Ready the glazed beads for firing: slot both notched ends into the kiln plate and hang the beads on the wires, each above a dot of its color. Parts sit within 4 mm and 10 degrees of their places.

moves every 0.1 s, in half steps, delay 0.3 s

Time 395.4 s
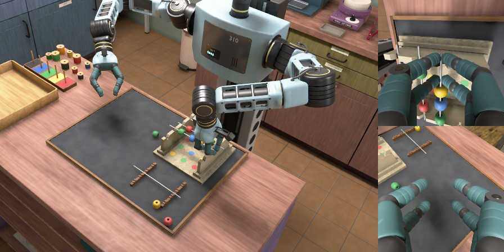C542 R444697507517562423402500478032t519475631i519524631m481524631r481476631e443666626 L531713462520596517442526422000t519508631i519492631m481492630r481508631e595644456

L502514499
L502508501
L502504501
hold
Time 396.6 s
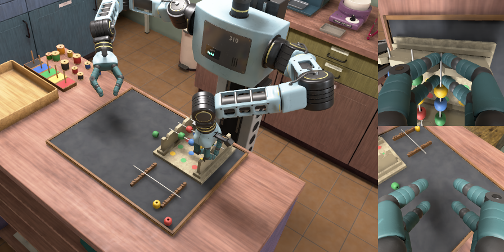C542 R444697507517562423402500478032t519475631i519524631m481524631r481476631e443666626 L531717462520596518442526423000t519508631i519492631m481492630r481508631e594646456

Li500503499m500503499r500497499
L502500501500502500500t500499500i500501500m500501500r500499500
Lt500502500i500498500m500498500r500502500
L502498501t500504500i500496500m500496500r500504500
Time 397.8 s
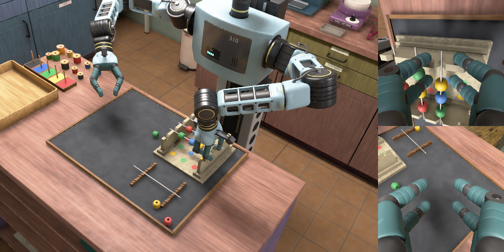C542 R444697507517561423402500478032t519475631i519524631m481524631r481476631e443667626 L530712461516597521441526423032t519526631i519478631m481479631r481521631e598644456

L455512538530488537500
L464526534524490531500
L480536525514494519500
L491538517
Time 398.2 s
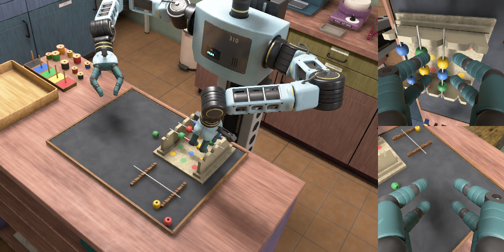C542 R444697507517561423402500478032t519475631i519524631m481524631r481476631e443667626 L524708466495593536441526423029t519523631i519478631m481478631r481522631e602648455

L498532509
L502522506
L503512503
hold
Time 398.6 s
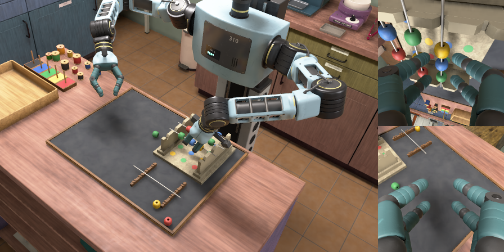C542 R444697507517562423402500478032t519475631i519524631m481524631r481476631e443667626 L520713469485589543441526424029t519522631i519478631m481478631r481522631e604651455

hold
hold
Lt500496500i500505500m500504500r500495500
L504498501501502502500
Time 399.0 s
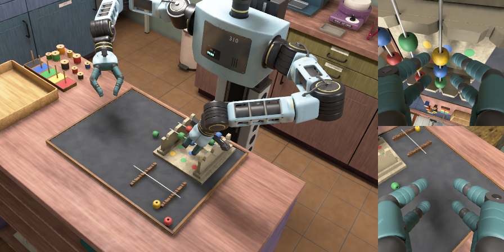C542 R444697507517562423402500478032t519475631i519524631m481524631r481476631e443667626 L520716470484589543441526423029t519522631i519478631m481478631r481522631e604653454

Lt500496500m500504500
Li500503499m500503499r500497499
L504498501500500500500t500495499i500508498m500508498r500492498
L508498498
L512498492t500495498i500508497m500507498r500493498
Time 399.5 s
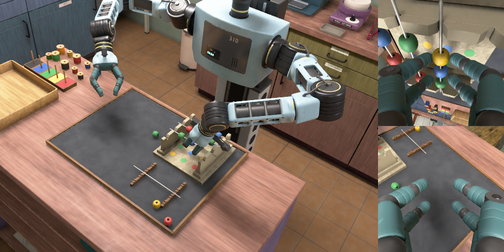C542 R444697507517562423402500479032t519475631i519524631m481524631r481476631e443667626 L520715470484589543441526424021t519519631i519481631m481482631r481518631e604653454

L517498489t500494499i500508498
L517500489r500497499
L514500492
Lt500496499i500507498m500499501r500501501
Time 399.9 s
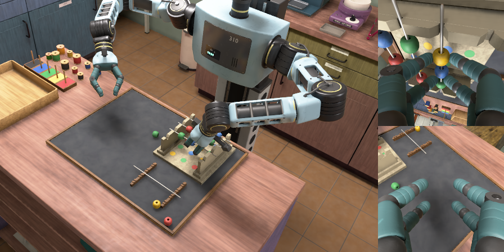C542 R444697507517562423402500478032t519475631i519524631m481524631r481476631e443667626 L521715469484589543441526424018t519517631i519483631m481489629r481511629e605653454

Lt500498499i500506498m500498501r500503501
Li500505498m500497501r500504501
Lt500499499i500504499m500496501r500504501
Li500503499r500503501
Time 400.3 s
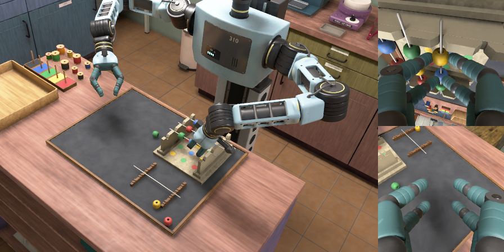C542 R444697507517562423402500478032t519475631i519524631m481524631r481476631e443667626 L523715468484589543441526424018t519517631i519482631m481490628r481509629e607653455

hold
Lt500495499i500507498m500502499r500498499
Li500508498m500505499r500495499
Lt500494498i500509497r500495498
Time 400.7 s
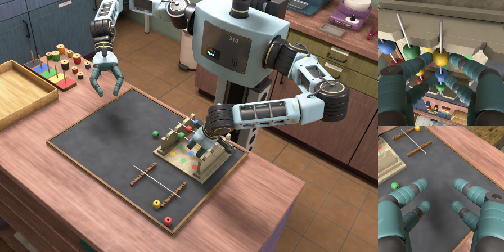C542 R444697507517562423402500478032t519475631i519524631m481524631r481476631e443667626 L523715468484589543441526424019t519518631i519483631m481486630r481513630e607653455

Lr500497499
Lt500496499i500506498m500499500r500501500
Lt500498500i500505499
Lt500499500i500502499m500499500r500501500
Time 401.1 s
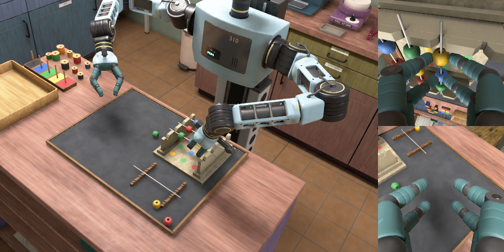C542 R444697507517562423402500478032t519475631i519524631m481524631r481476631e443667626 L523715468484589543441526424018t519517631i519483631m481490629r481509629e607653455

Lt500500499i500499500
Lt500502500i500497500m500498500r500502500
Lt500505500i500496500m500496500r500504500
L502494501i500496500m500496500r500504500
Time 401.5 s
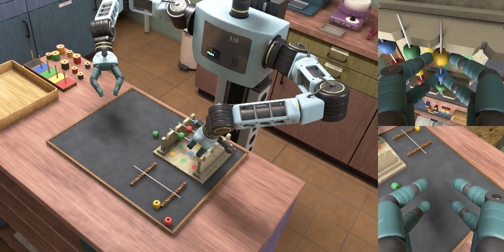C542 R444697507517562423402500478032t519475631i519524631m481524631r481476631e443667626 L523715468484589543441526424019t519518631i519482631m481489629r481510629e607653455

L502486499t500502500i500498500m500493501r500507501
L499474496498500501500m500493502r500507502
L497464490496502501500m500493502r500507502
L491460478490512501500
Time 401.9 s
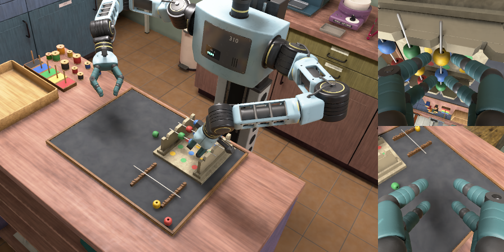C542 R444697507517562423402500478032t519475631i519524631m481524631r481476631e443667626 L523715468484589543441526424028t519522631i519478631m481486629r481514629e607653455

L485462463480522502500t500501500r500503501e467472501
L477470444469534501500
L473480431459544502500m500499500
L471488421453552503500r500501500
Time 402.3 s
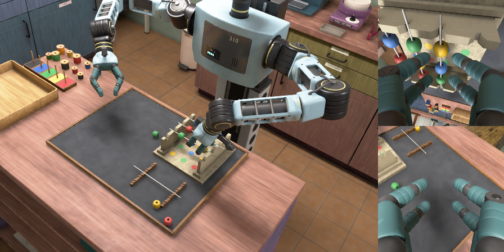C542 R444697507517562423402500479032t519475631i519524631m481524631r481476631e443667626 L522710465485590540438523425028t519522631i519478631m481479631r481521631e605650455

L468490418449556505500
L468490418449558505500
L468490418447558503500
L468492418447558503500
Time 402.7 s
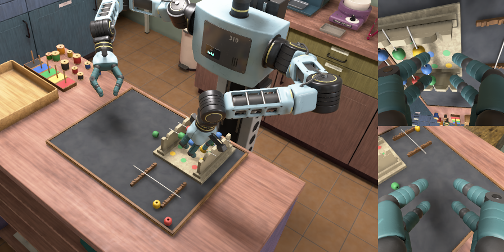C542 R444698507517562423402500479032t519475631i519524631m481524631r481476631e443666626 L517706453492597522420507440029t519523631i519478631m481478631r481522631e596646455

L468492420447556503500
L470492419447556505500
L471492421447556505500e491490505
L471494423447558505500
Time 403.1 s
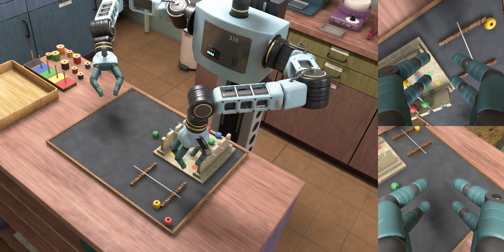C542 R444697507517562423402500479032t519475631i519524631m481524631r481476631e443666626 L511705438493600496405492470029t519523631i519478631m481478631r481522631e590644456

L472494425447558505500
L470496426447558505500
L472498427447556505500
L476510434451552504500
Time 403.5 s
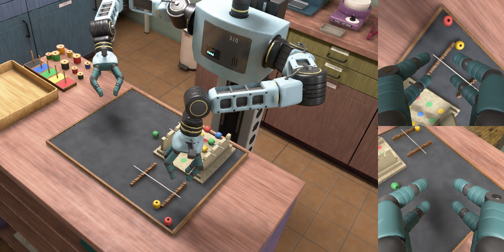C542 R444697507517562423402500479032t519475631i519524631m481524631r481476631e443666626 L506704425485594470401486506029t519523631i519478631m481478631r481522631e589643457

L482524445457546504500
L486546458466538504500
L491564469474530503500
L493572477478524504500
